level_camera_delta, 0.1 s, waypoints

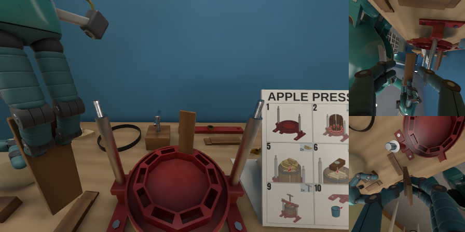R -142 81 111, -11 99 -8, 88 6 -48, 7, tips 0 -12 144, 12 12 146, -12 12 146. L -273 166 120, 94 21 -26, 24 13 96, 45, tips 0 31 145, 12 -31 147, -12 -31 147. Base. Head 0 28. Camera 345, 0 47 88, 100 0 0

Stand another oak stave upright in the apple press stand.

R519489501499512496493t500529482i500477488m500476488 L470516499503499517508t500503500i500496500m500496500 B500500500 E500498
